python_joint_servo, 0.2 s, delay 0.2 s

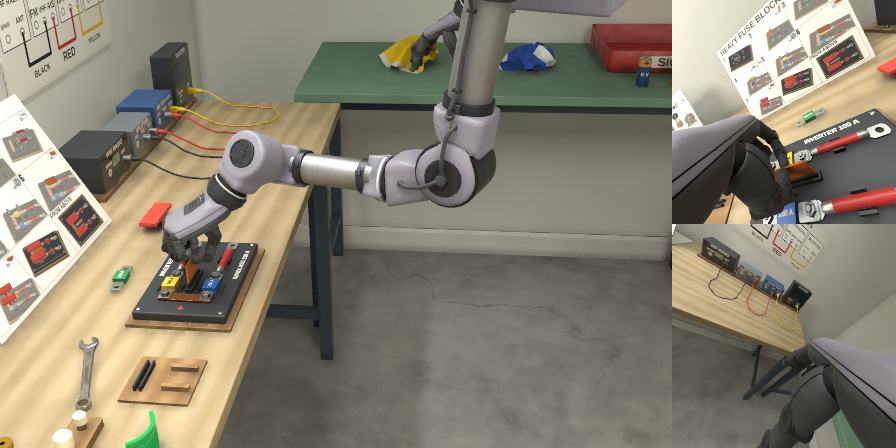R joints -26 60 114 34 -44 31, 408 -474 183, 0 0 -100, 100 0 0, 96, tips 15 -12 123, 26 105 124, 5 106 125, -16 106 122, -40 102 103. L joints 0 2 86 -28 -56 50, 482 352 60, 6 4 -100, -77 -64 -7, 0, tips 15 -38 108, 21 -52 109, 5 -44 63, -12 -42 56, -28 -40 52. Torso joints 638. Base. Camera -303 1189 704, 46 -76 -46, -86 -50 -3
right.servo_j([-0.457, 1.051, 1.995, 0.601, -0.765, 0.542])
right.gripper.move(0.096)
right.move_thumb(0.015, -0.012, 0.123)
right.move_index(0.026, 0.105, 0.124)
right.move_middle(0.005, 0.106, 0.125)
right.move_ring(-0.016, 0.106, 0.122)
right.move_little(-0.040, 0.102, 0.103)
left.servo_j([0.007, 0.031, 1.496, -0.493, -0.978, 0.870])
left.gripper.move(0.000)
left.move_thumb(0.015, -0.038, 0.108)
left.move_index(0.021, -0.052, 0.109)
left.move_middle(0.005, -0.044, 0.063)
left.move_ring(-0.012, -0.042, 0.056)
left.move_little(-0.028, -0.040, 0.052)
torso.move(0.638)
base.move(0.000, 0.000, 0.000)

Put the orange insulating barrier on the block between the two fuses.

right.servo_j([-0.457, 1.052, 1.994, 0.602, -0.765, 0.541])
left.servo_j([0.008, 0.031, 1.486, -0.493, -0.969, 0.875])
left.move_thumb(0.016, -0.042, 0.106)
left.move_index(0.021, -0.048, 0.107)
left.move_middle(0.005, -0.045, 0.063)
left.move_little(-0.027, -0.040, 0.051)
